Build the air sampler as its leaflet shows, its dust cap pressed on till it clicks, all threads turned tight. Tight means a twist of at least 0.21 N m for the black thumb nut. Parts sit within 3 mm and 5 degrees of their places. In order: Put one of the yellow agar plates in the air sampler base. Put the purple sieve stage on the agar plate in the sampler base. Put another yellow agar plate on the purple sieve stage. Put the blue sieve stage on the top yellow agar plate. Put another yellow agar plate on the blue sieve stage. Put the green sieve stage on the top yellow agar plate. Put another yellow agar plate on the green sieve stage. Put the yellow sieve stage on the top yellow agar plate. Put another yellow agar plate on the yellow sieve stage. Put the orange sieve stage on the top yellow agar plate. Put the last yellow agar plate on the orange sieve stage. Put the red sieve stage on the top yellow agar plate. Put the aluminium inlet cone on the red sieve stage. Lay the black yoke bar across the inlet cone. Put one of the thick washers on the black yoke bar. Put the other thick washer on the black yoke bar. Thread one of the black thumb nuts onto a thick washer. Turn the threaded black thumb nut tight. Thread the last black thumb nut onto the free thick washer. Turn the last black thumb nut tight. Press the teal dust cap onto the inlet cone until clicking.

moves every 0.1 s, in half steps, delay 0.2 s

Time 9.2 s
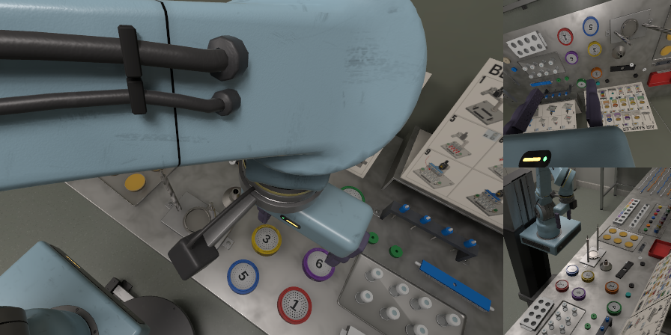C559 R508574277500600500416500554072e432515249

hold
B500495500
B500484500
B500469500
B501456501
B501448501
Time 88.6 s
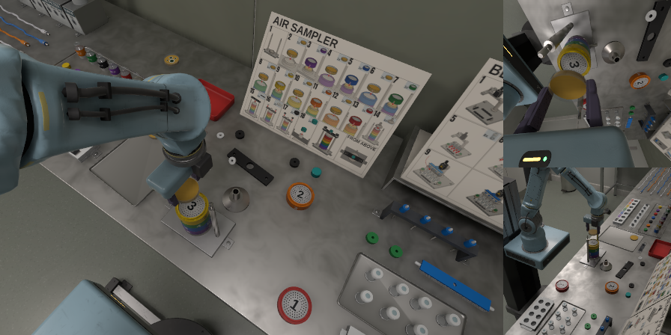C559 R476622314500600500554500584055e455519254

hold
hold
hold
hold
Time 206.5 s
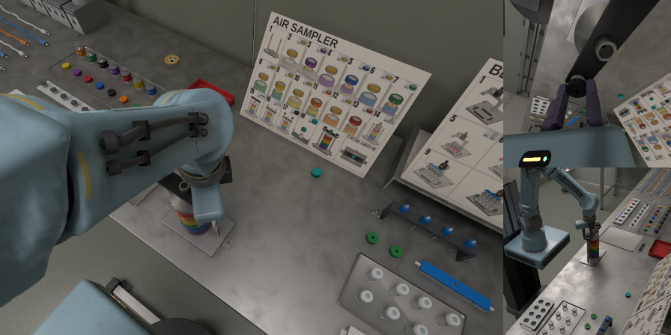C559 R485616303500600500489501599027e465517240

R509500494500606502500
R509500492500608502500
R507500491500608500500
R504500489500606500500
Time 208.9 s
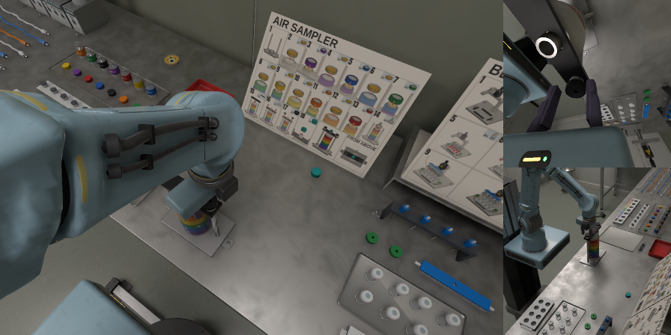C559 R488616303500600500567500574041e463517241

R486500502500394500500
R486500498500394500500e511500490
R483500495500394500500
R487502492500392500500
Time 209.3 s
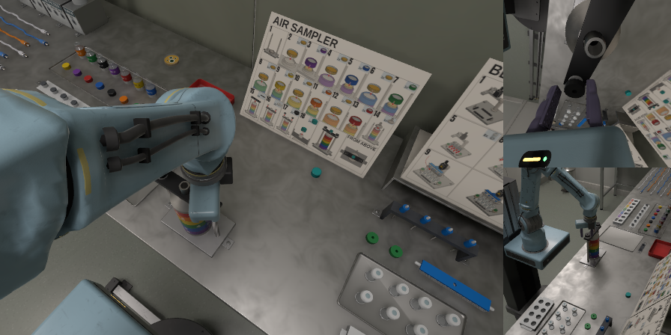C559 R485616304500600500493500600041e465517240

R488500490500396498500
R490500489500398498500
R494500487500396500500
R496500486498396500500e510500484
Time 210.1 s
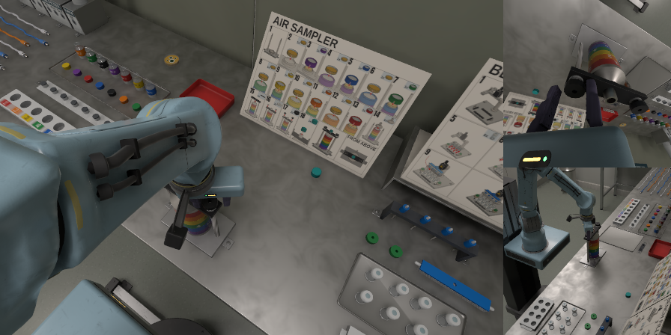C559 R481616299500600500401500483041e467516235

R511500490500398500500
R513500494500394500500e534508486
R512500498500408500483e539510488
R508500499500448500500e523506492
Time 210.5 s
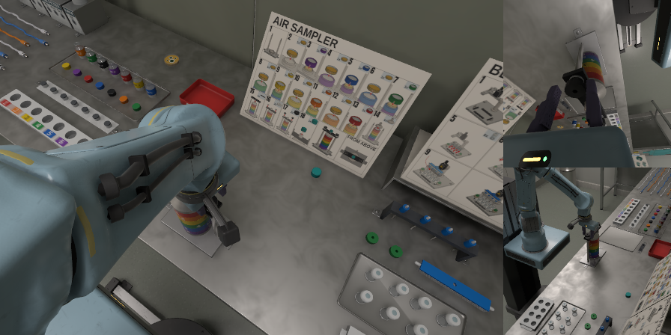C559 R483616297500600500442500419041e469517232

hold
hold
hold
hold
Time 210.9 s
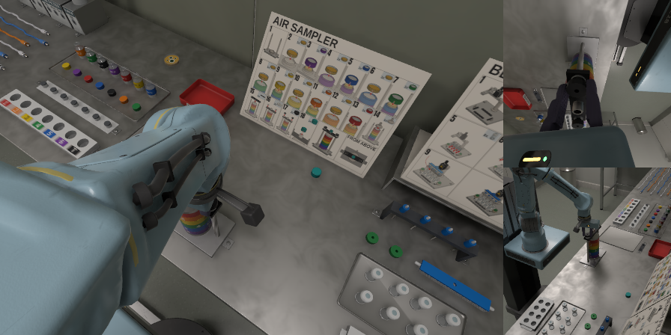C559 R484616296500600500472500404027e475518230

R500500500500514500496
R494502503500554500500
R491502506500590500500
R491500508500606500500
R493500509500604500500
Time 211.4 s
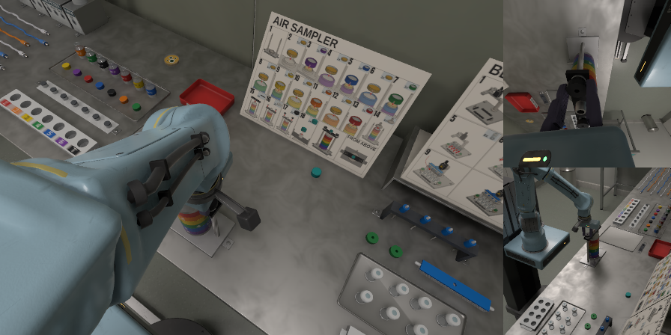C559 R484616297500600500463500407027e473517231

R493500509500604500500
R496500511500604500500
R498500511500602500500
R500500512500602500500
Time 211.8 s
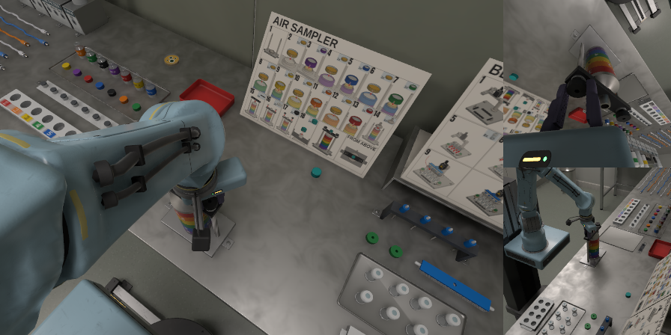C559 R482616298500600500408500460027e467516234

R502500512500600500500
R504500512500604500500
R506500509500602500500e504502510
R507500507500602502500
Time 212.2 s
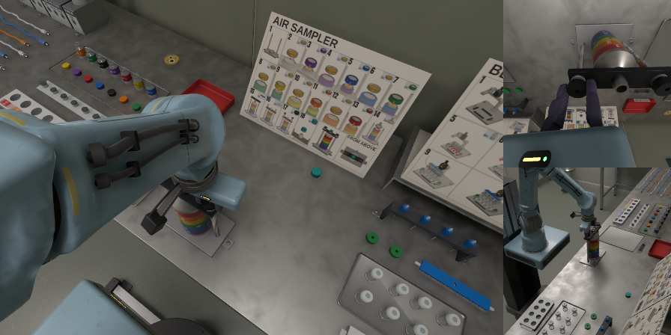C559 R482616301500600500407500536027e465516237

R509500507500604502500
R511500504500606500500
R512500502502610500500
R512500498502608500500
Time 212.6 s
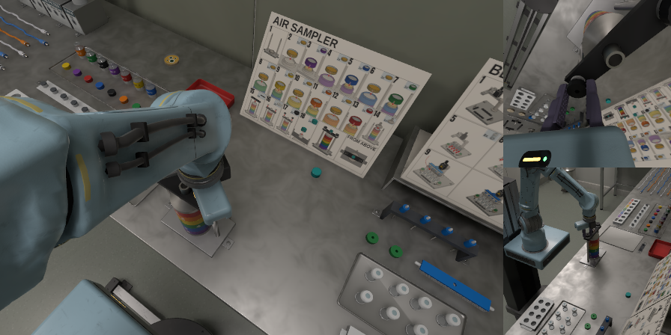C559 R484616303500600500468500595027e465517239

R512500496500608502500
R509500494500608502500
R509500492500608500500
R507500491500608500500
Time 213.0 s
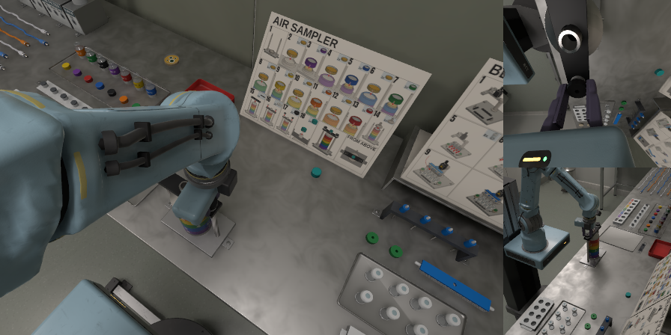C559 R487616303500600500548500588027e464517241

R504500489500606500500
R502500489502602500500
R500500488502602500500
R498500488500602500500
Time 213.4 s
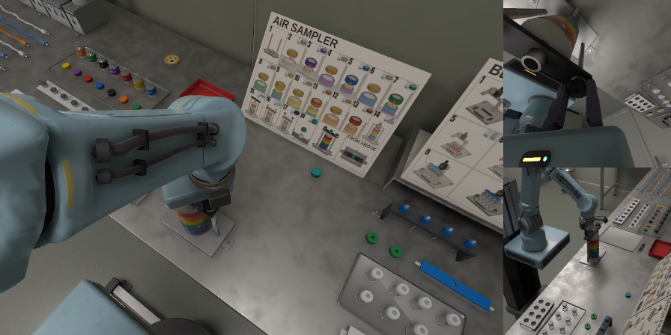C559 R488616300500600500597500525027e461516241

R496500490500584500500
R497500494500544500500
hold
hold
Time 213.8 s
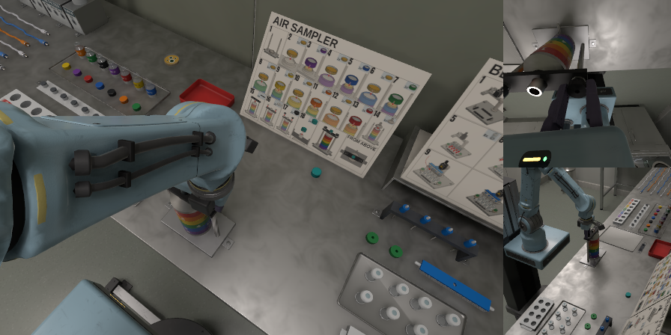C559 R488616298500600500592500461027e458516240

R502500498500498500514
R504500497500492500500
R507500503500456500500e514502498
R506500511500418500500
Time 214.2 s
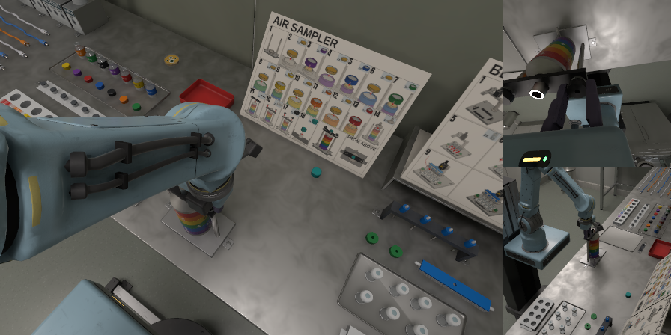C559 R488616298500600500587500451027e458516240

R505500515500400500500
R499500516498394500500
R496500515498392500500
R494500513500396500500
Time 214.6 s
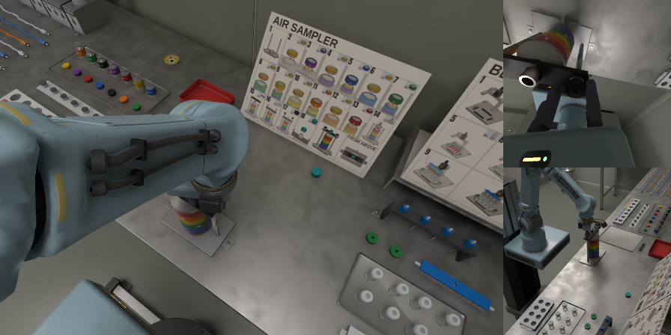C559 R489616300500600500600500500041e461516240

R492500511500396500500
R489500510500392498500
R487500508500392500500
R485500505500392500500e513502494
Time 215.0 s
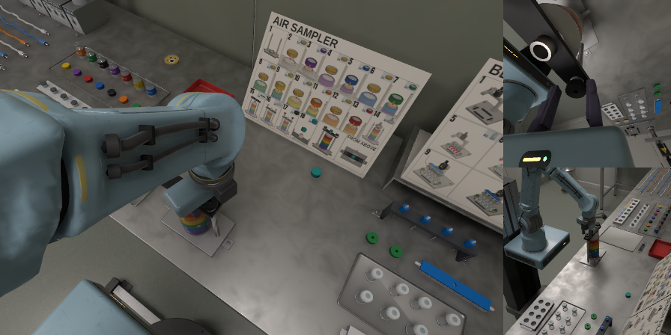C559 R488616302500600500569500573041e463517241

R484500503500394500500
R486500498500394500500
R485500496500394498500
R487500492500396498500
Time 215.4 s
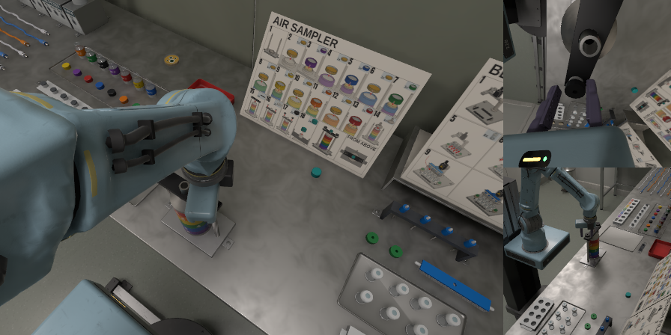C559 R485616304500600500493500600041e465517240

R488500490500396500500
R490500489500398500500
R494502487498398500500e510500486
R496500486498400500500e512500486
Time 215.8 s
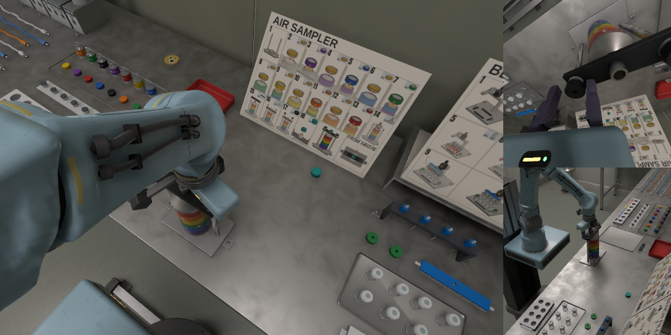C559 R482616302500600500423500564041e465517238

R500500486500400500500e508498485
R500500486500402500500e506498485
R504500485500400500500e508500485
R508500487500400500500e514502484
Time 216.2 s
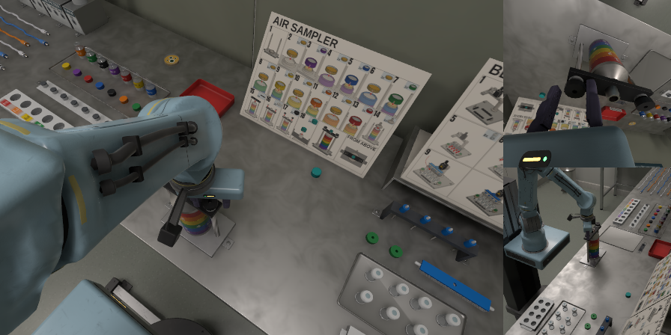C559 R481616299500600500400500493041e467517235

R511500490500398500500
R513500494500396500500
R512502498500406500484
R508500499500448500500
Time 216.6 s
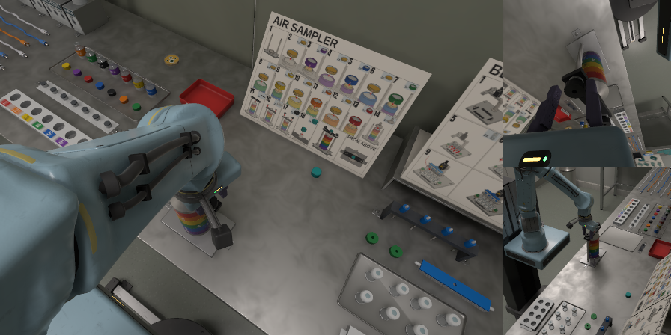C559 R482616297500600500433500425041e470517232

hold
hold
R498500500500514500495
R492500503500554500500
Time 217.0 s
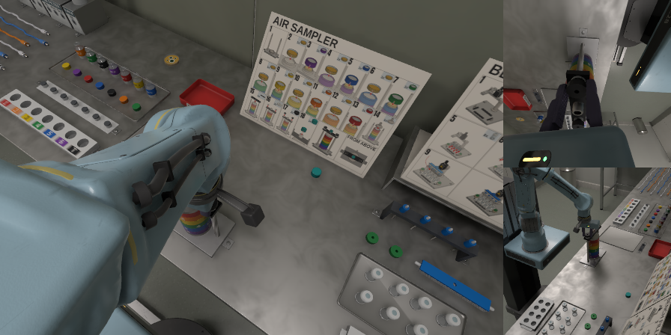C559 R484616296500600500472500404028e474518230

R489500506500590500500
R489500508502602500500
R491500509502602500500
R494500511500604500500
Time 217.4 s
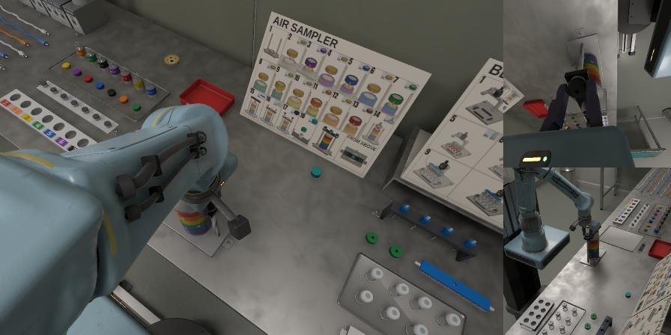C559 R483616297500600500438500421027e471517232

R496500511500604500500
R498500512500602500500
R500500512500602500500e500502512
R502500512500602500500e502502510
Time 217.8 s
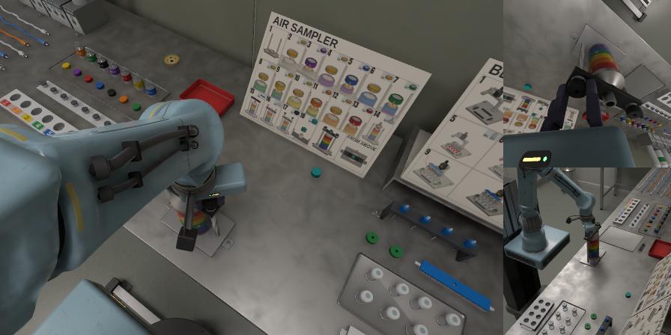C559 R482616299500600500401500488027e466516235

R506500509500602502500e498500511
R506500509502604502500e496500511
R507500507500606500500
R509500505500606500500
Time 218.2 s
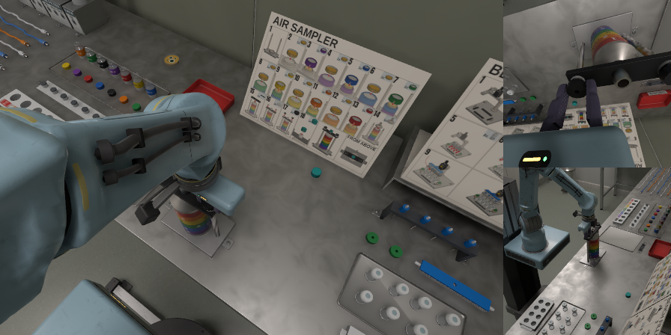C559 R483616302500600500421500561027e466517238

R511500502500606500500
R510500500500608502500
R510500498500608502500
R510500496500608500500
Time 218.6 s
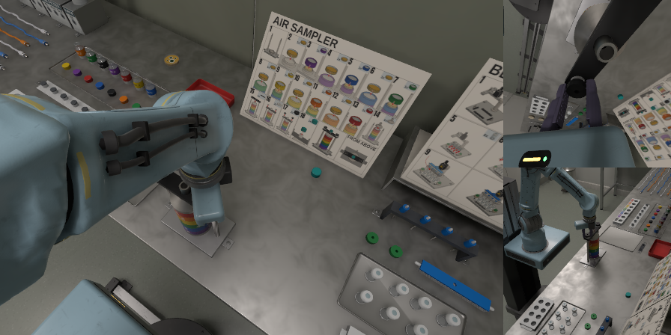C559 R485616303501600500488500599027e465517240

R509500494500606500500
R507500491502608500500
R507500491502606500500
R502500489500604500500
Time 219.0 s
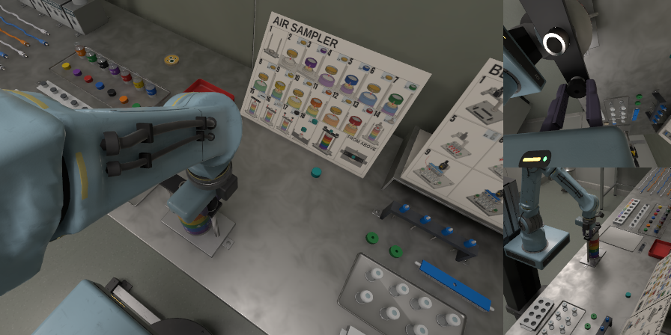C559 R488616302500600499566500576027e463517241

R500500488500602502500
R498500488502604502500
R496500488500604500500
R496500490500584500500
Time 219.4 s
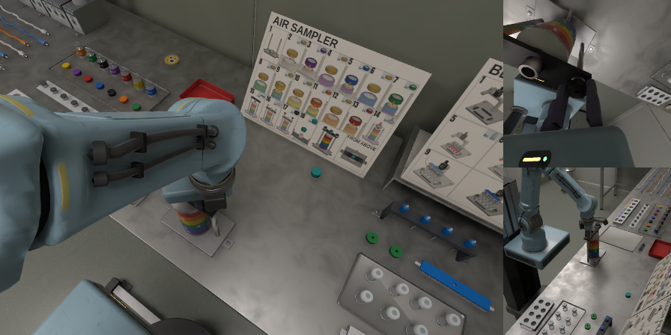C559 R489616300500600500600500507027e460516241

R497500496500540500500
hold
hold
R502500500500500500514
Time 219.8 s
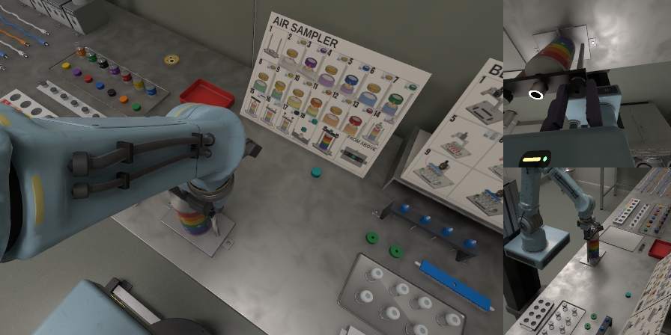C559 R488616298500600500587500451027e458516240

R504500499500494500500
R505500503500456500500e512502498
R506500509500418500500
R504500514500400500500
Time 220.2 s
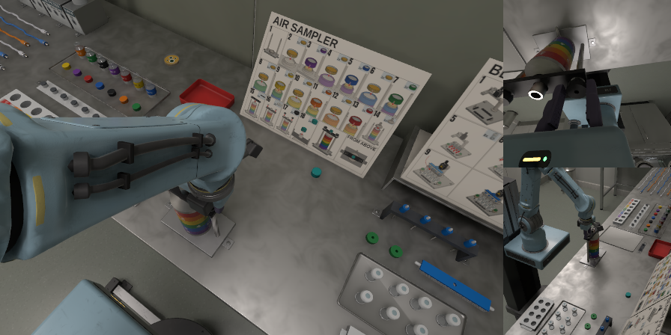C559 R489616298500600500588500452038e458516240

R499500516500394500500
R496500515500394500500
R494500513500392500500
R492500511500394498500
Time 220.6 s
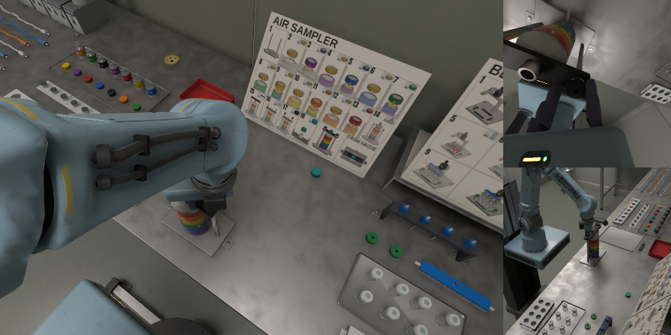C559 R489616300500600500598500521041e462516241

R489500510500392498500e514502500
R487500508498394500500e516502497
R486500504498396500500e510502498
R484500503500394500500e505500495
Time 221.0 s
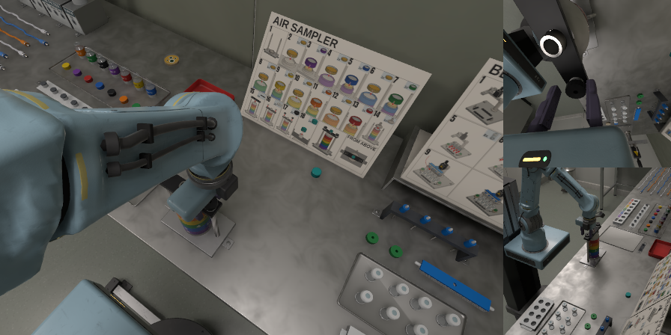C559 R487616303500600500551500586041e464517241

R484500499500394500500e505500493
R485502496500394500500e505500491
R487500492500394498500e502498489
R488500490500396498500
